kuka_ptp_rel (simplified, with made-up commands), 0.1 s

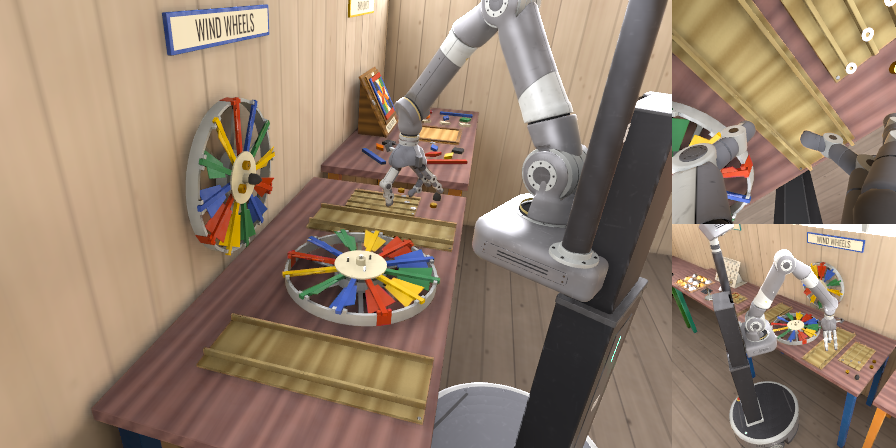R joints 9 25 1 118 -11 43 86, 523 -65 920, 0 1 -100, -27 -96 -1, 59, tips 0 -51 176, 30 124 157, 0 31 161, -30 124 157. Torso joints 770. Base. Camera -291 1059 1520, 63 -63 -46, -70 -71 2

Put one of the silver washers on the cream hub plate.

PTP_REL {A1 0.50, A2 1.52, A3 -2.15, A4 -2.45, A5 0.98, A6 1.42, A7 3.19}
GRIP(41.6)
SET_thumb({thumb_x 0.0, thumb_y 2.8, thumb_z -4.3})
